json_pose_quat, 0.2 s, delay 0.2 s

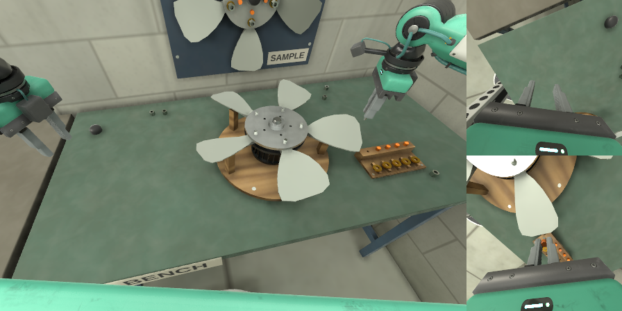R 600 -334 175, 0 0 -100, 97 -23 0, 12. L 423 394 206, 0 0 -100, 97 -25 0, 40. Base. Head 3 50. Camera 131 4 533, 64 3 -77, 5 -100 0
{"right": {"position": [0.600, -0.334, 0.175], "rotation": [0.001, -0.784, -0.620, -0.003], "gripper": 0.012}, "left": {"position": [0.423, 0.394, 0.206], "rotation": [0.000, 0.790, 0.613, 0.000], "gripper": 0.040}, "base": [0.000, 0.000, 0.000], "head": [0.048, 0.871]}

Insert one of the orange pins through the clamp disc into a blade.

{"right": {"position": [0.604, -0.237, 0.177], "rotation": [0.002, -0.784, -0.621, -0.004], "gripper": 0.000}, "left": {"position": [0.423, 0.394, 0.205], "rotation": [0.001, 0.790, 0.613, 0.000]}, "head": [0.045, 0.872]}
